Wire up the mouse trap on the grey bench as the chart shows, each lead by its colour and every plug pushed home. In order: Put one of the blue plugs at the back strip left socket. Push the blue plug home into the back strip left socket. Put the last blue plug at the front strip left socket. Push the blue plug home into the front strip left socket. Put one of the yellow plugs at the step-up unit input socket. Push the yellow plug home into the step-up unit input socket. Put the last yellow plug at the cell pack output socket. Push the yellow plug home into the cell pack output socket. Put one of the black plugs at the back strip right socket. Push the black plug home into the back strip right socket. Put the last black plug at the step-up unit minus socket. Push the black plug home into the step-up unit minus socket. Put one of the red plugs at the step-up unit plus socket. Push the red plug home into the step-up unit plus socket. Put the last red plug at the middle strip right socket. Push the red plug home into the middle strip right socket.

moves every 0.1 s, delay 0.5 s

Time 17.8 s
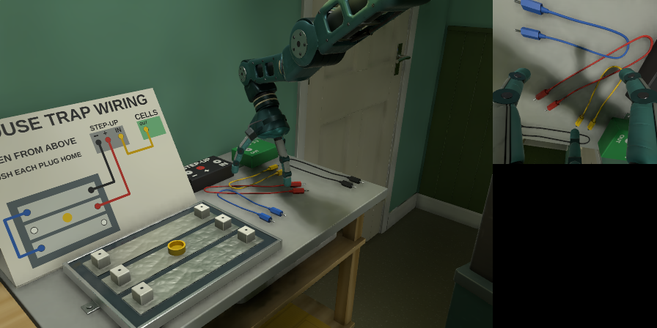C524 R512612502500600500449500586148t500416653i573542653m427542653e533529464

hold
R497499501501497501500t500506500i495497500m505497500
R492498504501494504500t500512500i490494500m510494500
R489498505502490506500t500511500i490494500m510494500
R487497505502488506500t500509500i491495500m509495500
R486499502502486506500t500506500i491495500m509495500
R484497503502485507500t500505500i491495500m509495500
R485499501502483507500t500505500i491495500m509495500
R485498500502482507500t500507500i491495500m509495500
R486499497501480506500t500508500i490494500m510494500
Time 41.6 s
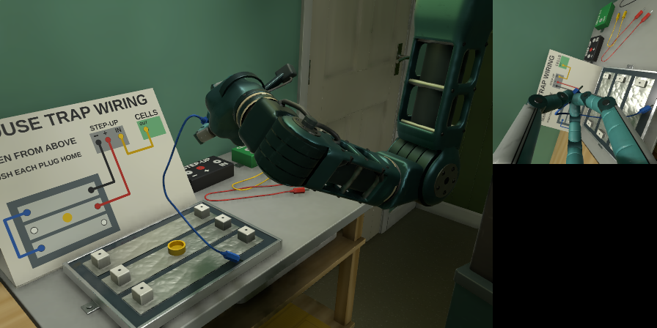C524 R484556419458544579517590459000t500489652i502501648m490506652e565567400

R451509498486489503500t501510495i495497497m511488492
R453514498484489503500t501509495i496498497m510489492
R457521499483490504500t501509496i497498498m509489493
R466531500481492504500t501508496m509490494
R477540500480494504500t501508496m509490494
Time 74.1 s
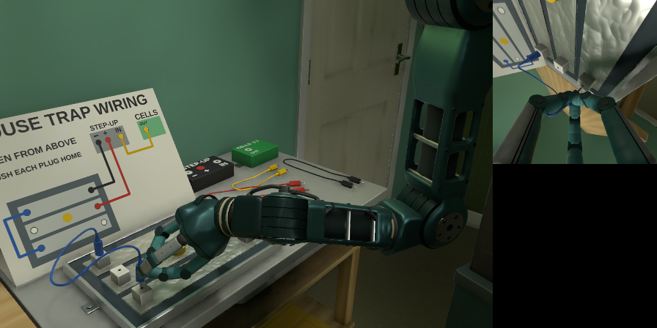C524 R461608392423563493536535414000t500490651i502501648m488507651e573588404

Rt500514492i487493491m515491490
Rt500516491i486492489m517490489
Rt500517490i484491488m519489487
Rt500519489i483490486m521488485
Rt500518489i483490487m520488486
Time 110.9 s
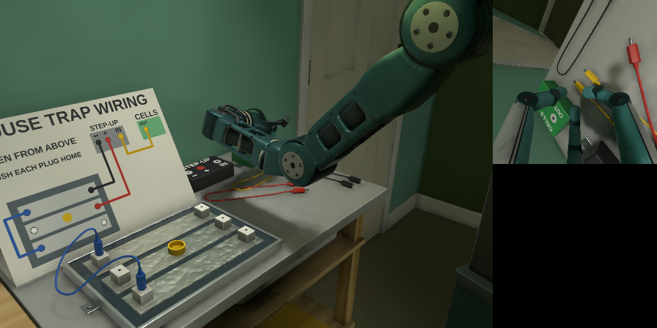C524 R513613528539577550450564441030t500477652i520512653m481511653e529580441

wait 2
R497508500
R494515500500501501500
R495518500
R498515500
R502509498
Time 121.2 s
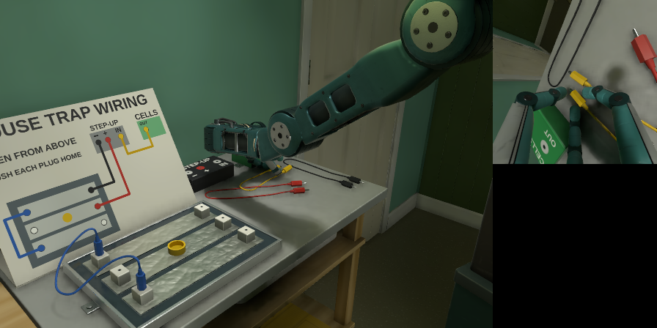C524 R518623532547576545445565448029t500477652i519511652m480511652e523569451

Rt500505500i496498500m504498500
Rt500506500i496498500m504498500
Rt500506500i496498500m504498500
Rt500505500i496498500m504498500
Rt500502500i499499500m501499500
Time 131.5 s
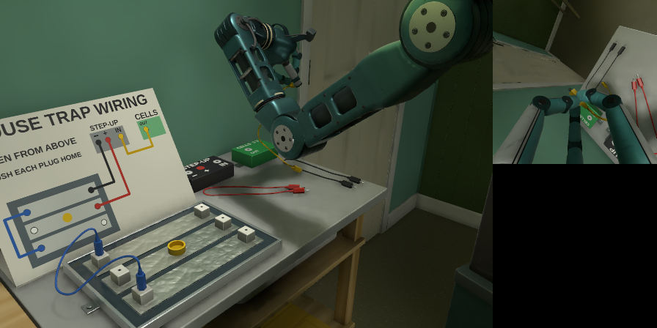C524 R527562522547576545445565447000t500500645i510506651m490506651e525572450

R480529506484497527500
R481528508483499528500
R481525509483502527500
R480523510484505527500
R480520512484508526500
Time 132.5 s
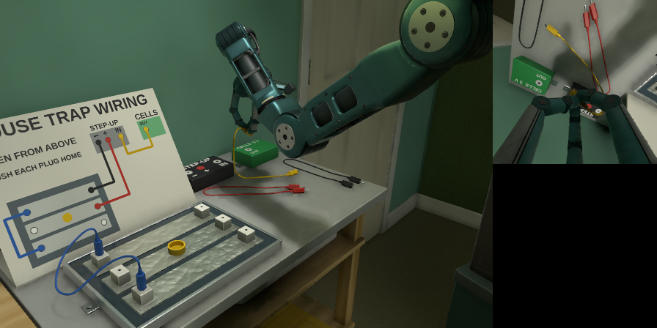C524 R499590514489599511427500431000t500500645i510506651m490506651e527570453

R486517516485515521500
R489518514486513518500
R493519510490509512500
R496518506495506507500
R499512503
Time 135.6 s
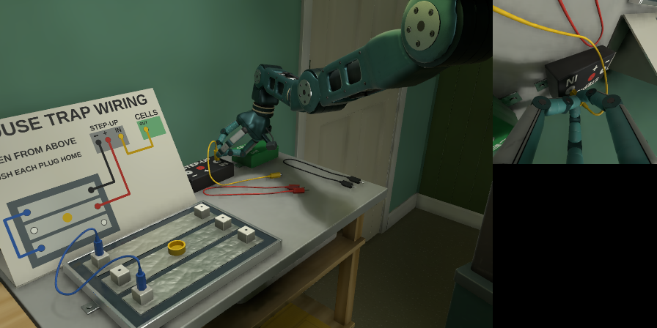C524 R481612526425565484438424482000t500501645i510506651m490506651e538555472

R499498500i501500500m499500500
R499498499501499499500t500499500i501501500m499501500
R499497499504493495500t500498499i501501499m499501499
R498496500508486491500t500497500i502501500m498501500
R496495501510483489500t500489503i506503500m493504500
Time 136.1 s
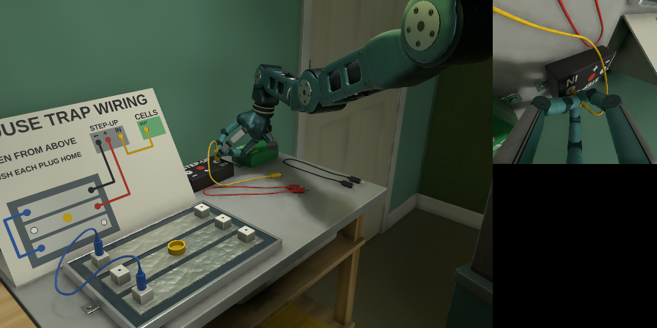C524 R481612526426565484437424483000t500500645i510506651m490506651e539555472

R496497500510483488500t500486506m492505501
R496497500510483488500t500487506i504502501m492505501
R497497500511483488500t500491504m497502501
R497498500511483488500t500495502m501499501
R496499499510483488500t500497501m502499500
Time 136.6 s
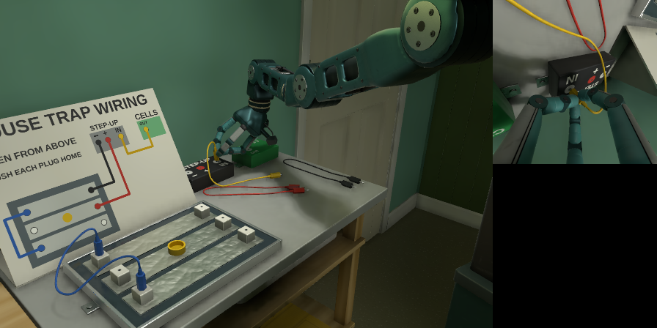C524 R481611526434572480434431469006t500497645i513508652m487508651e536552472

R496498499510483488500m502499500
R496499499511483488500t500499500
R496500499511483488500t500499500
R497500499510483488500
R497500499510483489500
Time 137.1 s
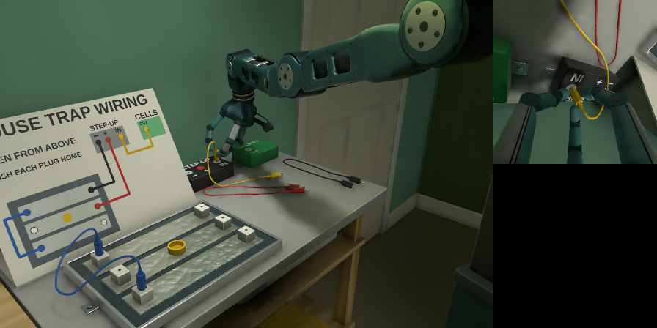C524 R480610526457588479437454437026t500480652i518510653m480512653e528546471

R497500498510482489500
R497501498511483488500
R497501498510484489500
R498501498506490493500
R499500500
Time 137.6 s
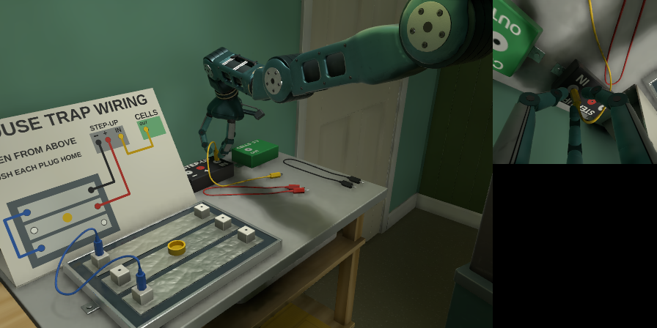C524 R479610526482598487453480414026t500479652i518510653m481511653e521547466

hold
R500500501500500500500
hold
Rt500503500i497498500m503498500
Rt500505500i495497500m505497500
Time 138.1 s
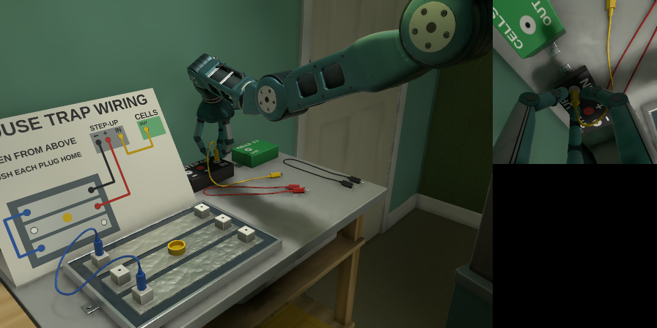C524 R478610525500600500475500403026t500479652i518510653m481511653e517554459

Rt500505500
Rt500505500i495497500m505497500
Rt500505500i495497500m505497500
Rt500505500i495497500m505497500
Rt500505500i499500499m501500499
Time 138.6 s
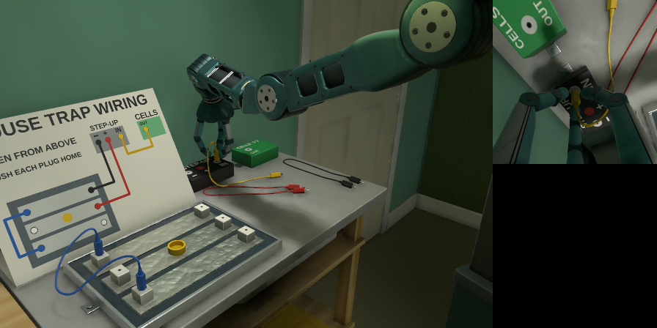C524 R478610525500600500475500403023t500480653i517510653m483510653e517554459

Rt500501499i497498498m504498498
Rt500510494i484491490m516491490
Rt500519488i472484480m528484480
Rt500526483i466480472m534481472
hold
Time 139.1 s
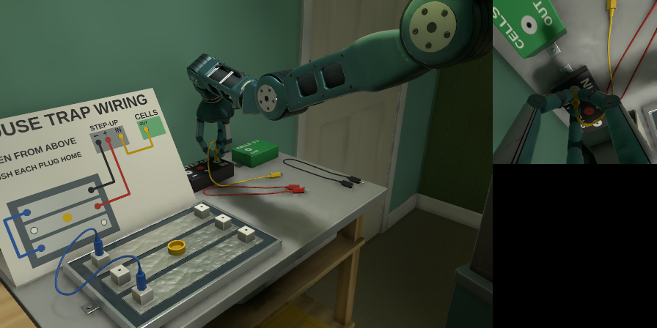C524 R478610525500600500475500403010t500488653i512507654m488507654e517554459

hold
R501499501t500524484
hold
R501500501
R501501501
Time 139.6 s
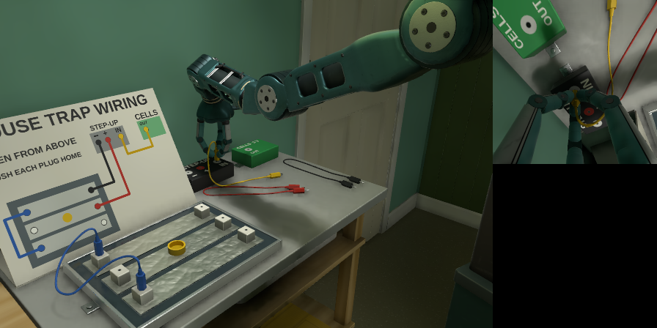C524 R478610525500600500475500403007t500490651i510506652m489506652e517554459

R501504501
R501506500
R501509500
R501512500
R501514499
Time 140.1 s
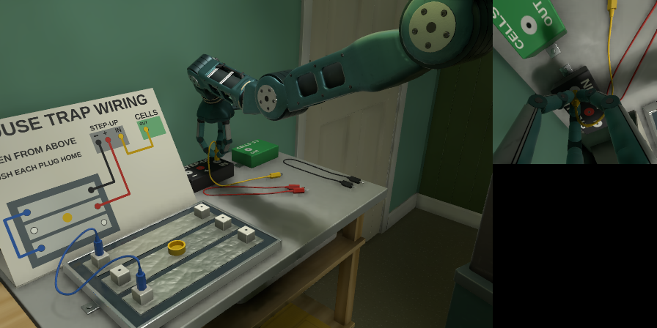C524 R478610526500600500475500403006t500490651i510506652m489506652e517554459

R501515499
hold
hold
R501506500
R500501500
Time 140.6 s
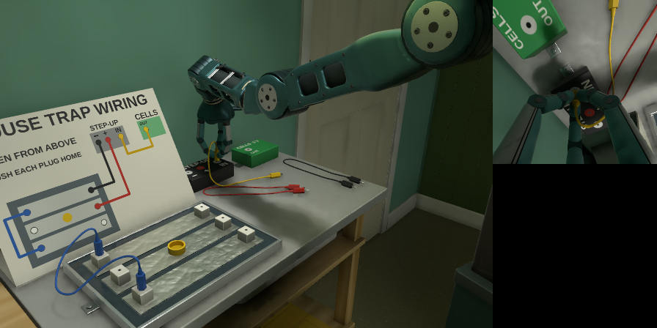C524 R478611526499600501475500403006t500490651i510506652m489506652e517553459

R500501500
R500501500
hold
hold
R500500500t500513493i482490489m518490489
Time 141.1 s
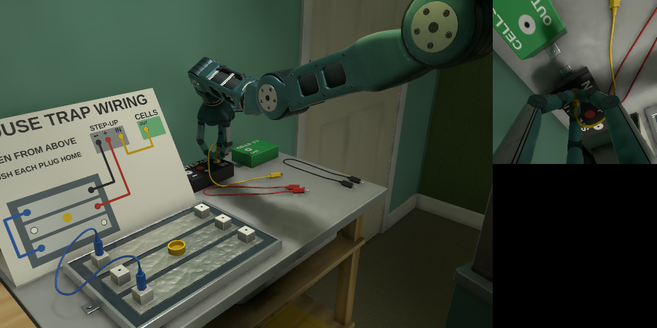C524 R478612526500600500475500403006t500490651i510506652m489506652e517554459

R500499500t500500501i499500500m501500500
Rt500499500i501500500m499500500
R500498500t500499499i501501499m499501499
R500493500t500499499i501501499m499501499
R500485500t500498499i502501499m499501499
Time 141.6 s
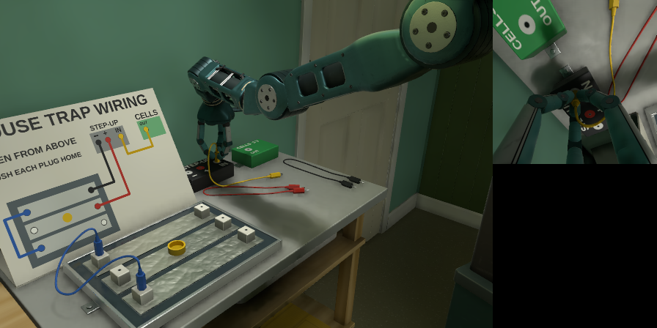C524 R478612526500600500475500403006t500490651i510506652m489506652e517554459

R500474500t500491500i508505500m493504500
R500465500
R500461500t500493501
R500463500i502501500
R500476500
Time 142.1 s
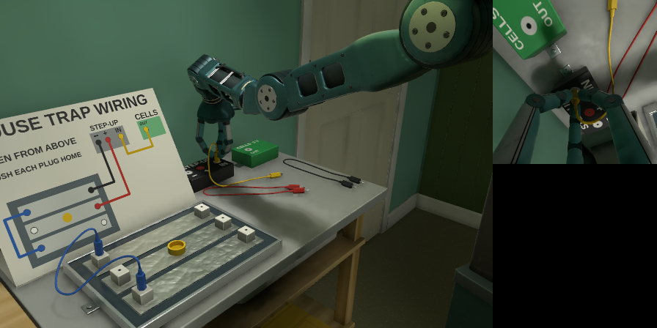C524 R478610526500600500475500403013t500487652i513507652m487508652e517554459

hold
hold
hold
R506493499501502502500
R511488498501505504500
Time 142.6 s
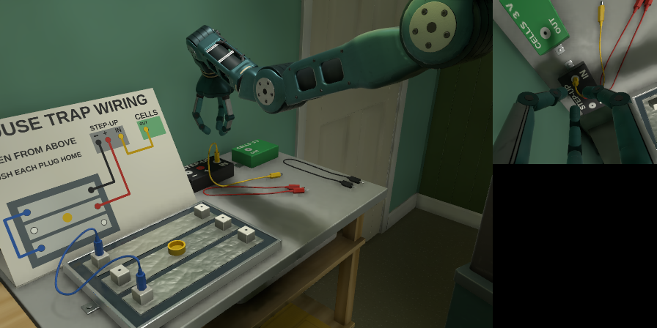C524 R478592526500600500475500403029t500478652i520512652m480512652e516551460

R513490498502512510500
R512496498504519516500
R511500498505523519500
R509501497505523519500
R508500498504523519500
R508501498504523519500
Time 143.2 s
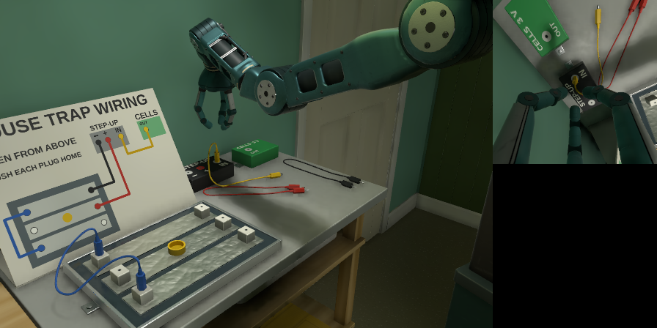C524 R480589525497600501472500404030t500477652i520512652m480512652e518552460

R508501498504523519500
R508502497505524519500
R508501497505524520500
R508501497504523519500
R507501498504523519500
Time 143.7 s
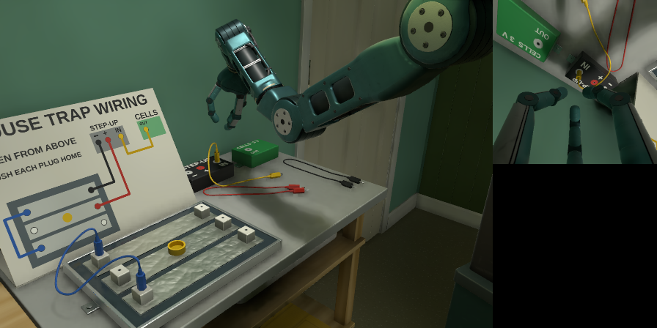C524 R485588525468594515439492421030t500477652i520512652m480512652e526566457

R506502498504523519500
R506503497504523520500
R507502497504523520500
R507502497504524519500
R506502498504524519500
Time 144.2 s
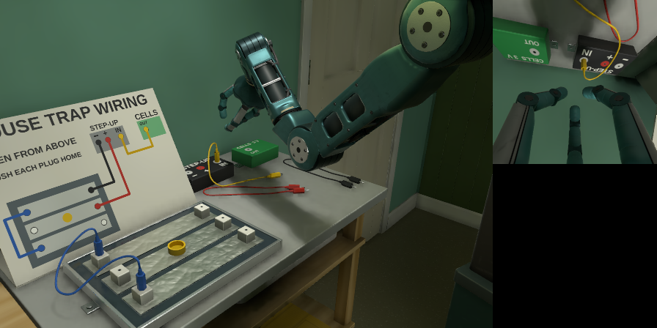C524 R488588524449577540418471451030t500477652i520512652m480512652e534578450

R506502498504524519500
R506501498504523519500
R506501498504524519500
R505502498504524520500
R505502498504524520500
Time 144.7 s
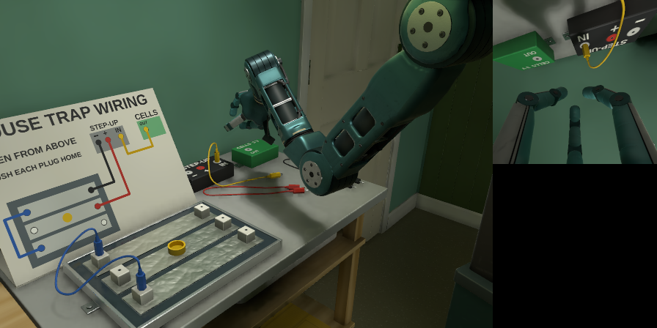C524 R492588524448555566419444483030t500477652i520512652m480512652e539586440

R505502498504523519500
R506501498504524519500
R505501498504524520500
R505501499503524520500
R505501499503523519500
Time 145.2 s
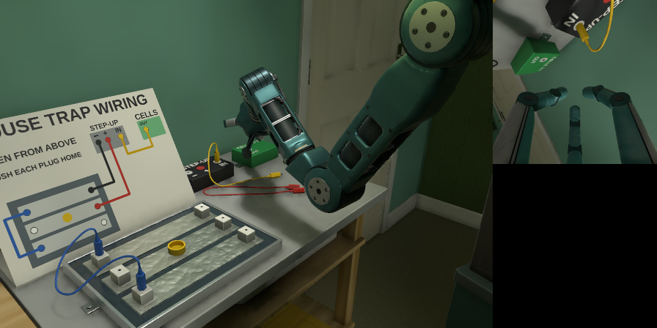C524 R495588523467534588442419509030t500477652i520512652m480512652e541590433

R505501499503524519500
R505501499503524519500
R506500500503524520500
R506500500504524520500
R505501500503524519500
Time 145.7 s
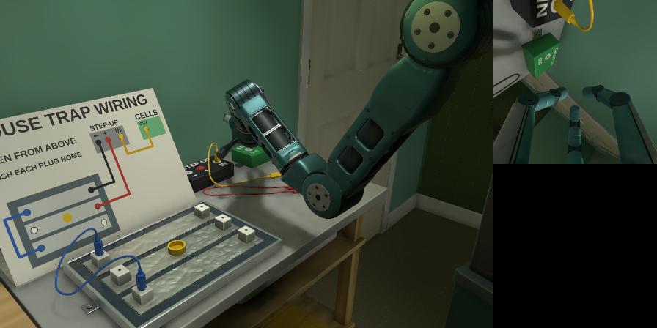C524 R499589523497522597481404521030t500477652i520512652m480512652e539591430

R505500499503523519500
R505500500503523519500
R506500500503524519500
R506499500503524520500
R506500500503524520500
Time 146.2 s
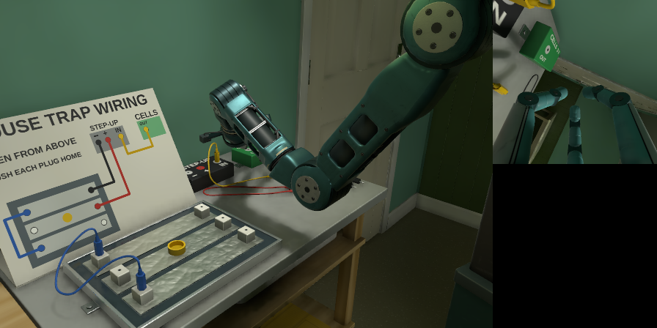C524 R503589523531522592523404515030t500477652i520512652m480512652e534588432

R506500500502524520500
R507500500502524519500
R507499500502524519500
R507499501503523519500
R507499501503524520500
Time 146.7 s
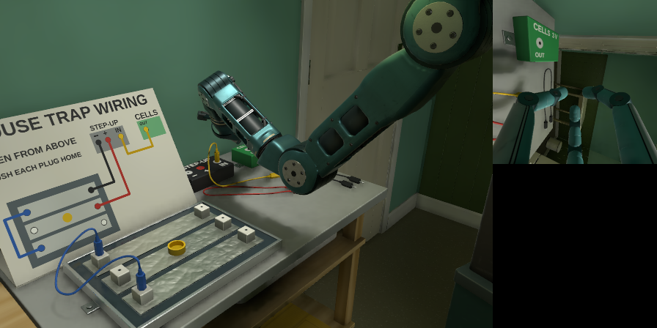C524 R506590522558534574557418494030t500477652i520512652m480512652e528582438

R507500500502524519500
R507500500502522518500
R507500500502520516500
R506499500502517514500
R505499500501512510500
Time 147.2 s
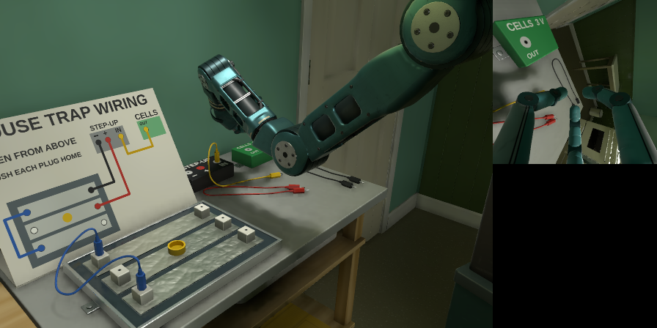C524 R510590521569554548572441463030t500477652i520512652m480512652e525576445

R503500500500506505500
hold
R500500499500500500500
hold
R500500500
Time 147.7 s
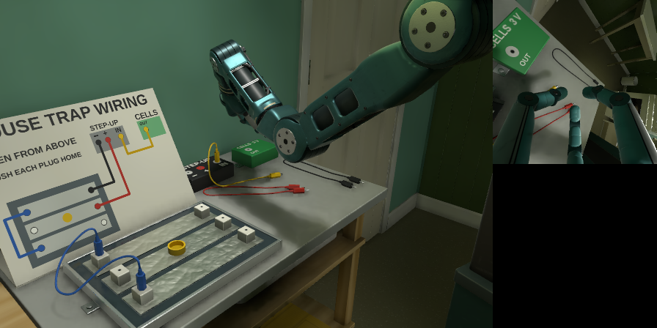C524 R513591521563574524567465434030t500477652i520512652m480512652e527572451

hold
R500504500e500504500
R500511500e500511500
R500520500e500519500
R499525500e500523499
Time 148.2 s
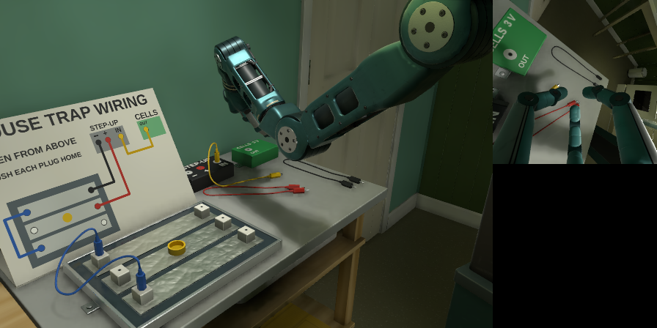C524 R514591521560577521565468431030t500477652i520512652m480512652e527572452

R500527500e501524499
R500525500e501523499
R500522500e500521500
R500519500e499520501
R500520500e500521501
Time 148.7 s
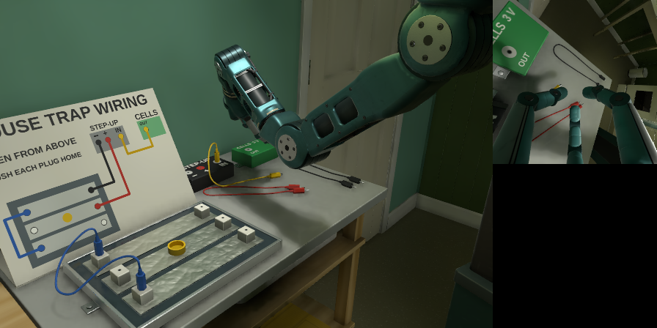C524 R514597521560577521565468431030t500477652i520512652m480512652e527576451

R500521500e500521500
R500520500e500520500
R500514500e499518502
R500506500e498511502
hold
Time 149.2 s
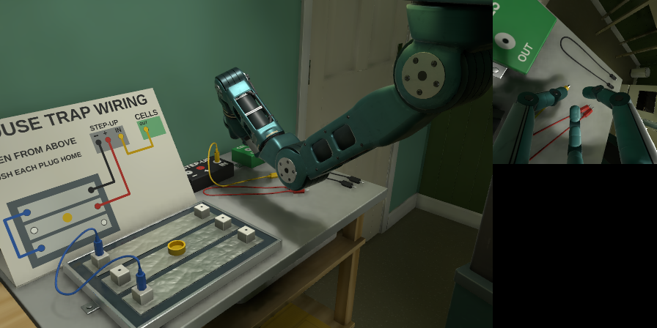C524 R514609521560577521565468431030t500477652i520512652m480512652e528588451

hold
hold
hold
R507508499500499500500
R512515499500498500500
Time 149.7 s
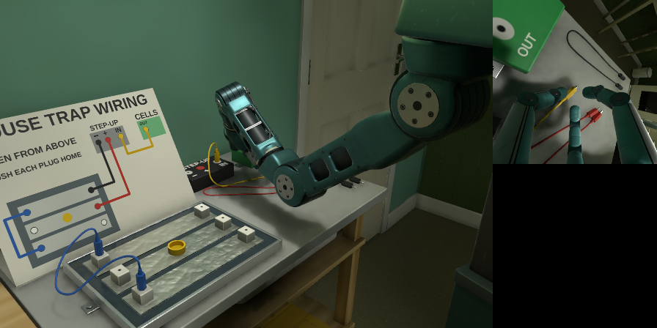C524 R514616521560577521565468431030t500477652i520512652m480512652e527597452

R510518499
R504515500
R501512500
R500508500
R500505499t500498501
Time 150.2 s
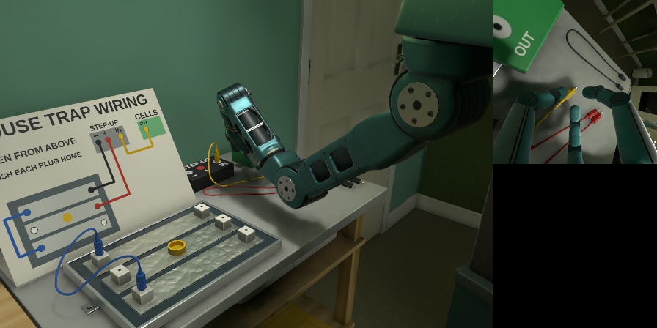C524 R515618521560577521565468431030t500477652i520512652m480512652e528598451

hold
Rt500497501
R500505499499500500500
Rt500500501i498499500m501499501
Rt500503501i496498500m503498501
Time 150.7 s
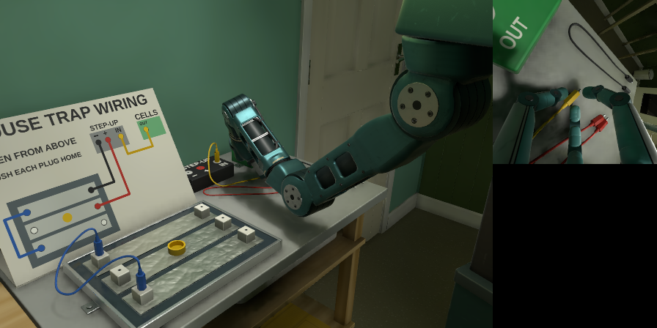C524 R517623521560577523566469432028t500479652i520512652m480511652e531602449

hold
Rt500503501i496498500m504498500
Rt500503501i496498500m504498500
Rt500504501i496498500m504498500
Rt500498500i496498500m499500500
Ri496498500
Rt500501500i499500500m501499500
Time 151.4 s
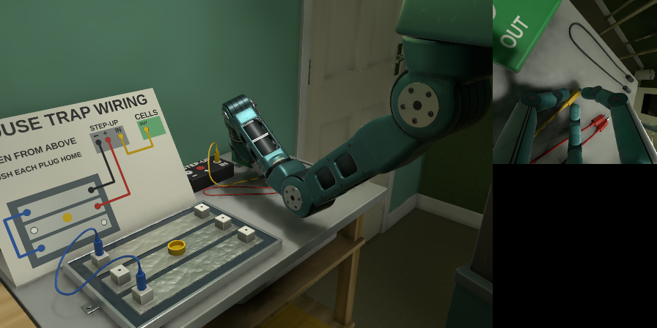C524 R517623521560577523566469432021t500482652i517510652m484509652e531602449

Rt500511496i488493492m513492493
Rt500521490i477487483m525486484
Rt500526484i472484476m532481475
R501503500t500522487i482489486m527484480
Rt500520488i488493492m525485482
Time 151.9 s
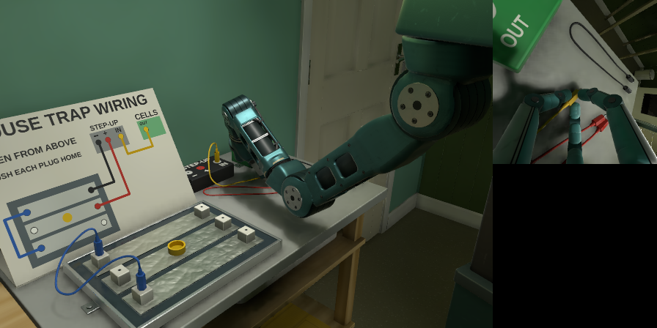C524 R517623520560577523566469432014t500485652i512507653m486508652e531602449

R501505500t500520487m525485480
Rt500521486i488493491m526484479
R501506500m526483478
Ri488493492m526483479
Rm526483478
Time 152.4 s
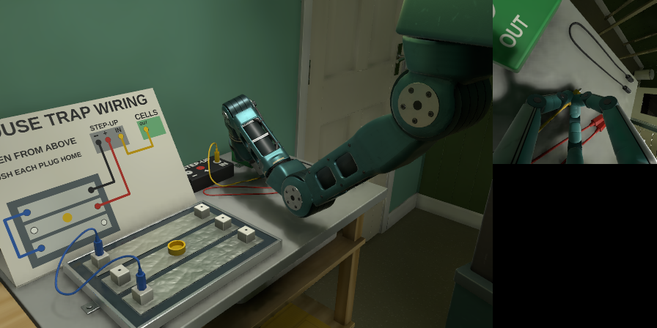C524 R517623520560577523566469432000t500489651i502501645m490506651e531602449

Rm526483478
Rm526482478
R501503500i489493493m526482478
R501499500t499521487m526482478
R501495500t499522486m526481477
R501490500t499522486i488493492m527481476
R500485500t499518489i488493490m522484482
R500484500t499516491i489494492m520484484
R500490500t499516491m520484484
Rt499516491m520484484
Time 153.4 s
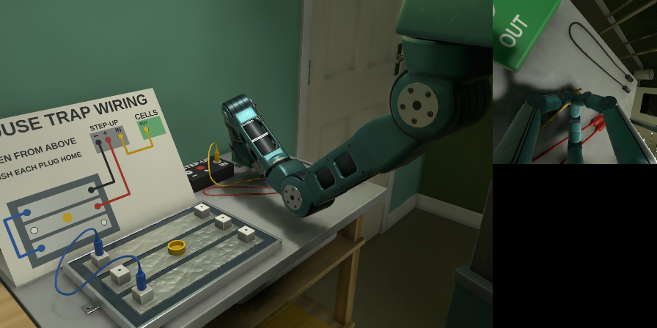C524 R517623520560577522566468432000t500489650i501501646m490506651e531602449

Rm520484484
Rm520484484
R500498501m520484484
R498488505499499502500m520484484
R496478510497498505500m520484484
